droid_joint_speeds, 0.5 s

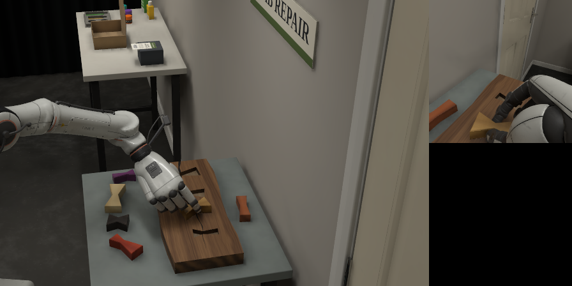R joints -55 24 94 -75 79 128, 578 405 58, 45 22 -87, 46 -89 2, 0, tips 31 62 175, 32 92 177, 8 57 91, -14 54 83, -30 53 77. Torso joints 387. Base. Camera 754 -1006 1090, -7 86 -50, 100 8 1

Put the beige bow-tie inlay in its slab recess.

[0.00, 0.01, 0.01, 0.00, -0.01, 0.01, 1.00, 0.000, 0.000, 0.000, 0.000, 0.000, 0.000, 0.000, 0.000, 0.000, 0.000, 0.000, 0.000, 0.000, 0.000, 0.000, 0.000, 0.000, 0.000, 0.000]
